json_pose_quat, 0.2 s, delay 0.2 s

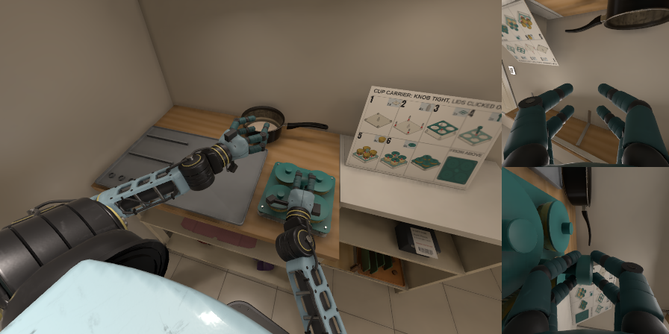R 515 96 535, 96 26 -14, 13 4 99, 12, tips 19 -13 130, 19 15 131, -19 15 131, -19 -14 131. L 516 261 663, 98 -17 0, 17 98 0, 34, tips 19 25 131, 19 -25 131, -19 -25 131, -19 25 131. Base. Head 32 49. Camera 119 43 1010, 56 34 -75, 52 -85 0
{"right": {"position": [0.515, 0.096, 0.535], "rotation": [0.401, 0.457, 0.600, 0.519], "gripper": 0.012, "thumb": [0.019, -0.013, 0.130], "index": [0.019, 0.015, 0.131], "middle": [-0.019, 0.015, 0.131], "ring": [-0.019, -0.014, 0.131]}, "left": {"position": [0.516, 0.261, 0.663], "rotation": [0.703, 0.061, 0.706, -0.062], "gripper": 0.034, "thumb": [0.019, 0.025, 0.131], "index": [0.019, -0.025, 0.131], "middle": [-0.019, -0.025, 0.131], "ring": [-0.019, 0.025, 0.131]}, "base": [0.000, 0.000, 0.000], "head": [0.550, 0.851]}

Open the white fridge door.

{"right": {"position": [0.515, 0.096, 0.550], "rotation": [0.400, 0.458, 0.600, 0.520], "gripper": 0.000, "thumb": [0.019, 0.012, 0.116], "index": [0.019, -0.025, 0.103], "middle": [-0.019, -0.023, 0.105], "ring": [-0.019, 0.022, 0.106]}, "left": {"rotation": [0.703, 0.061, 0.706, -0.061], "index": [0.019, -0.026, 0.131], "middle": [-0.019, -0.026, 0.131]}}
